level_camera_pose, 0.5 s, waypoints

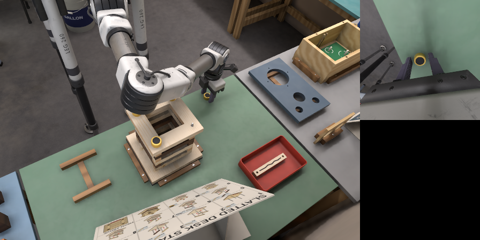R 163 825 682, 0 100 1, 52 1 -85, 42. Base. Camera 841, 5 83 56, 100 -6 0
R541706421500600501552501415042 B500500500

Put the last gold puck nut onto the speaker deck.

R541706421500600501552501415004
